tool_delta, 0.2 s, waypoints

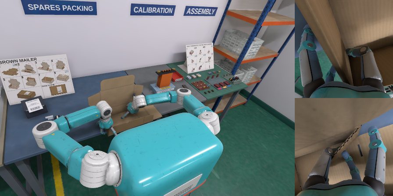R -16 856 884, -30 85 44, 74 50 -45, 0, tips 0 -10 124, 76 0 122, 0 1 120, -76 0 122. L -141 862 689, 5 100 9, 53 -10 84, 11, tips 0 14 118, 84 0 117, 0 -10 119, -85 0 117. Base. Camera 1663, 9 63 78, 99 -14 0

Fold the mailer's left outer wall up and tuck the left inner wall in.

R499508510498500500500t500531477i501500500m500470470r500500500 L505496498499500499489t500492497i498500502m500521486r503500501 B500500500
